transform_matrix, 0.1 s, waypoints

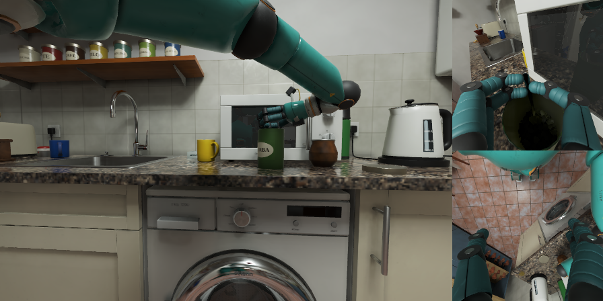R 304 16 390, 0 0 -100, 0 100 0, 126, tips 0 -75 146, 12 74 147, -12 74 147. L 616 422 142, -23 94 -26, 96 18 -21, 4, tips 0 11 129, 12 -14 130, -12 -7 130. Camera 157 69 82, 65 76 -5, 76 -65 0
right matrix: -1.000 0.000 0.000 0.304 0.000 1.000 0.000 0.016 0.000 0.000 -1.000 0.390; gripper: 0.126; thumb: 0.000 -0.075 0.146; index: 0.012 0.074 0.147; middle: -0.012 0.074 0.147
left matrix: 0.147 0.962 -0.229 0.616 0.301 0.177 0.937 0.422 0.942 -0.206 -0.264 0.142; gripper: 0.004; thumb: 0.000 0.011 0.129; index: 0.012 -0.014 0.130; middle: -0.012 -0.007 0.130

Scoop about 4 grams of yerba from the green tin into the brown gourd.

left matrix: 0.115 0.966 -0.233 0.616 0.413 0.167 0.896 0.420 0.904 -0.199 -0.379 0.139; gripper: 0.001; thumb: 0.000 0.009 0.128; index: 0.012 -0.013 0.130; middle: -0.012 -0.005 0.129
